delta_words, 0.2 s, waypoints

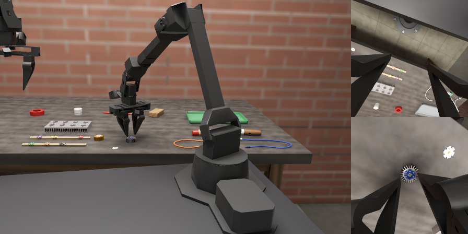R -150 358 981, -3 100 1, -72 -2 -69, 32. L -429 154 753, -3 100 -6, -97 -4 -23, 66. Camera 392, 1 29 96, 100 -3 0

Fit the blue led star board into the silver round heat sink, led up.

R right 2 up 31 near 2 tipaway 1 cw 1 tipleft 1 open 8 L right 0 tipaway 0
